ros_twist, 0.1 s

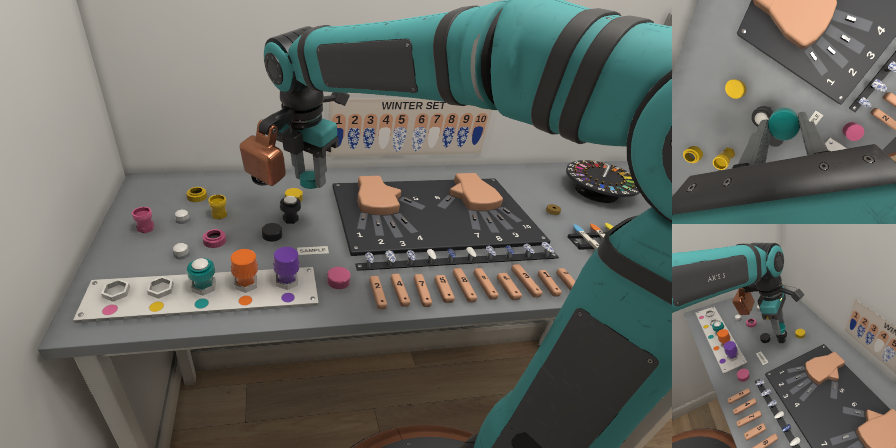R 479 318 124, 14 -9 -99, -53 -85 0, 39. Camera -226 234 527, 81 3 -59, 8 -100 5

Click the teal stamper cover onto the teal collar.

twist: {linear: {x: -0.217, y: 0.174, z: -0.008}, angular: {x: 0.00, y: 0.00, z: 0.00}}
gripper: {position: 0.030}
